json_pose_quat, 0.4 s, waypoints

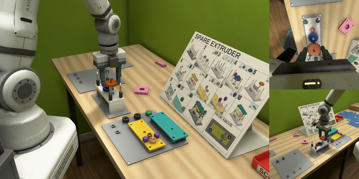R 392 -172 108, 0 -1 -100, 59 -81 1, 50. Base. Camera -485 -404 568, 87 14 -48, 16 -99 0
{"arm": {"position": [0.392, -0.172, 0.108], "rotation": [0.003, 0.951, 0.309, 0.001], "gripper": 0.050}, "base": [0.000, 0.000, 0.000]}

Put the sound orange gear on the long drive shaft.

{"arm": {"position": [0.392, -0.172, 0.097], "rotation": [0.004, 0.951, 0.309, 0.001], "gripper": 0.044}}
